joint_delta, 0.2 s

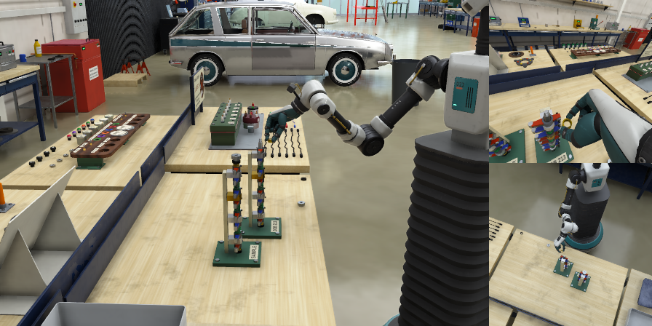R joints 28 23 103 -7 -95 80, 548 -427 1086, 49 12 -87, 23 -97 0, 8, tips 17 29 125, 15 60 126, 7 44 68, -10 41 60, -22 40 54. Torso joints 411. Base. Camera 1513 1022 1587, -48 -82 -32, -86 51 -1

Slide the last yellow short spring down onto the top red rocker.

R566442455420472489492t500504499i501495498m500500500r500500501l500500500 B500500500
